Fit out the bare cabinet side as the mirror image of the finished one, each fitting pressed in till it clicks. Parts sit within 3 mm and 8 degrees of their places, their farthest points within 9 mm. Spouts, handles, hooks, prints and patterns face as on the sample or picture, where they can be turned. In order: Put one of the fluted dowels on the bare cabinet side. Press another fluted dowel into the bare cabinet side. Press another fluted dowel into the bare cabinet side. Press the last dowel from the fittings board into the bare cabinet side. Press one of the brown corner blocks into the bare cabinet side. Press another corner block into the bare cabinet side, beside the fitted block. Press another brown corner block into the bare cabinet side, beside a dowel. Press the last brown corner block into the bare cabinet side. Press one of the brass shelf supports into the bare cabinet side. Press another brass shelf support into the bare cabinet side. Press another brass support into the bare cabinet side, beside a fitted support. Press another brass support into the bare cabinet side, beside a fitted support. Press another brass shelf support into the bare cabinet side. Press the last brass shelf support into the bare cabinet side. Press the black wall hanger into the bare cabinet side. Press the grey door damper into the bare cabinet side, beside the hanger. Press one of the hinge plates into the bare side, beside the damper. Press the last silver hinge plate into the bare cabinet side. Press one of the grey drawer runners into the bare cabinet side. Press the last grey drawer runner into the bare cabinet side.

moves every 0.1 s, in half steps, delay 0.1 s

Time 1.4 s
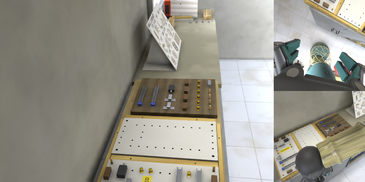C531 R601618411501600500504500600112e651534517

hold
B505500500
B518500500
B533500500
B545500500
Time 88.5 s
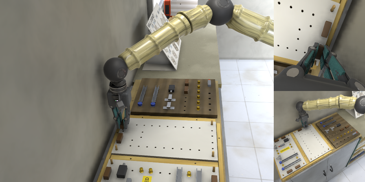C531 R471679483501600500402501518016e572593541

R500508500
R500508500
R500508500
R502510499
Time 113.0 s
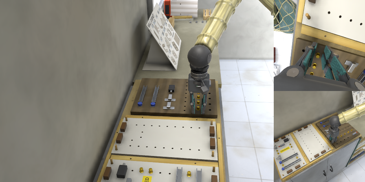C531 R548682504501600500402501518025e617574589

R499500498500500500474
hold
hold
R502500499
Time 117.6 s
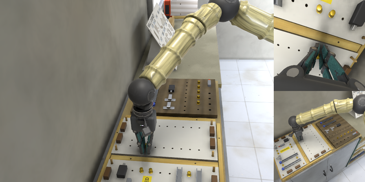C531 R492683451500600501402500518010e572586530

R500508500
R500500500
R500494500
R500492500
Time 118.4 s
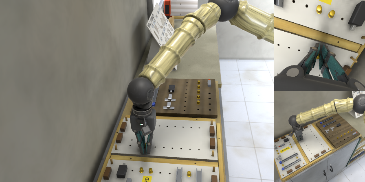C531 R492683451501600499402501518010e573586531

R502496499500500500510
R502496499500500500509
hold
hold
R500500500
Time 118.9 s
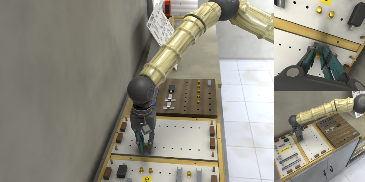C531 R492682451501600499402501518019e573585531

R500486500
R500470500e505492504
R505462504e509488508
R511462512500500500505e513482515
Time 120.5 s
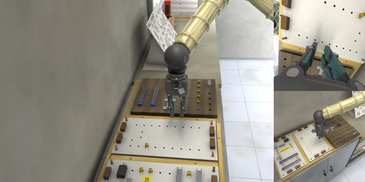C531 R526672488500600499402500518024e602572572

R566500573e565504571
R565502574e565508569
R559506566e561512562
R549510556e551516552
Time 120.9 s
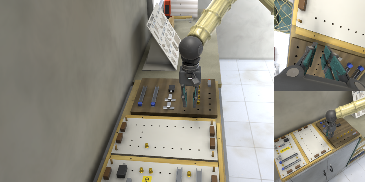C531 R541672504500600499402500518024e617573588

R535512541e534514537
R525512527e522510523
R512512513e508508511
R506512505
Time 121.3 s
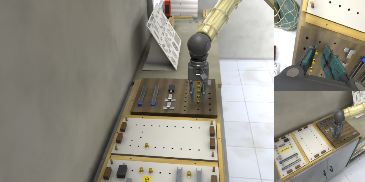C531 R549675514500600499402501518024e626576597

hold
hold
hold
R500510500
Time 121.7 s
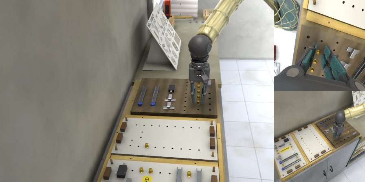C531 R550676514501600499402501518024e626577598

R500520500
R500524500
R500520497
R500516497500502500500
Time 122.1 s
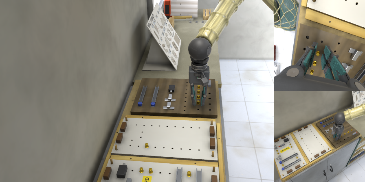C531 R550680515501600500402501518024e625577598

R500510500
R500504500
hold
R500500497500500500476
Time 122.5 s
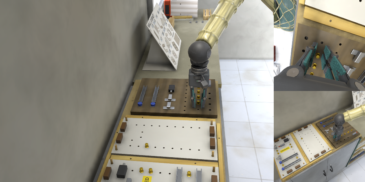C531 R550682515501600500402501518024e624578597

hold
R500500500
hold
R500496500
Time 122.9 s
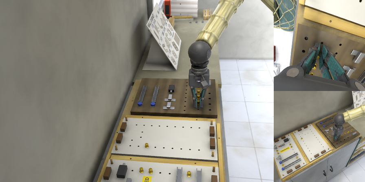C531 R550682514501600500402501518010e624578597

R499484498
R499468498e510496503
R496458495e510492500
R491458492e504488492
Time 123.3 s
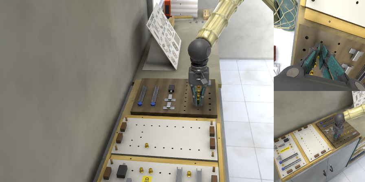C531 R550679514501600499402501518010e625577597

R474466482e486484478
R455478469e466486463
R436488457e446488450
R424494451e437492442
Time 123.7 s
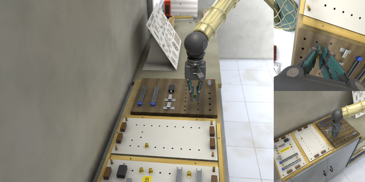C531 R544671511501600500402501518010e622574593

R422498448e435496439
R421500447e435502439
R419498448500498503500e438506439
R419500448e439510438
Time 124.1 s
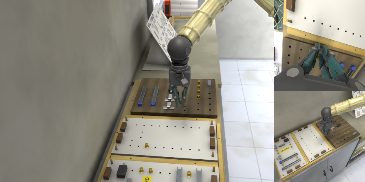C531 R527671500502600500402502518010e607573579

R419502448e441512437
R423506450e444516437
R431512454e448518444
R440516462e456520450
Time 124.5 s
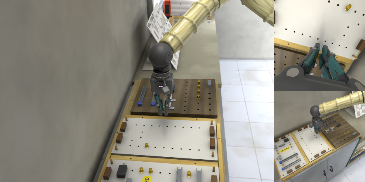C531 R510671489502600500402502518010e594576565

R455520473e467520465
R471526481
R484524489
R492520496
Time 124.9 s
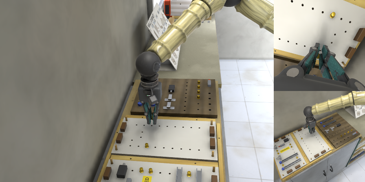C531 R499676482501600500402501518010e585580556

R497512500
hold
hold
hold
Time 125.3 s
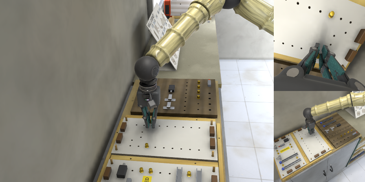C531 R498679482501600500402501518010e584582556

R500502500
R500506500
R499508498
R499508498
R500508500
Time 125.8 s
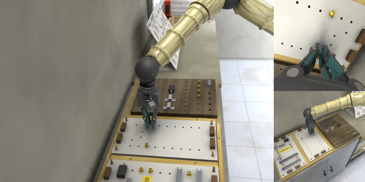C531 R498680482501600500402501518010e584582555

R502510499
R502516499
R500522500
R500528500
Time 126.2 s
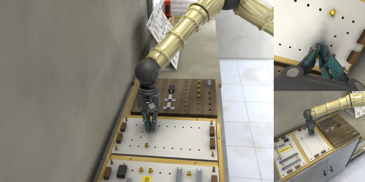C531 R498682482501600500402501518010e583583555

R500538500
R500542500
hold
R501522502e498516514
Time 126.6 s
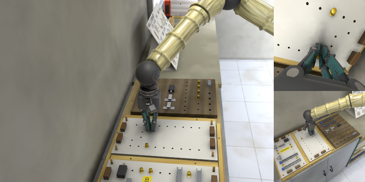C531 R498683482500600501402500518010e583583554

R501506502e501510514
R501498502
R500492500
hold
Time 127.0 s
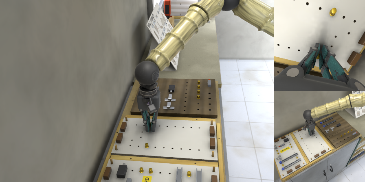C531 R498683482501600500402501518010e583583555

R502492499
hold
hold
hold
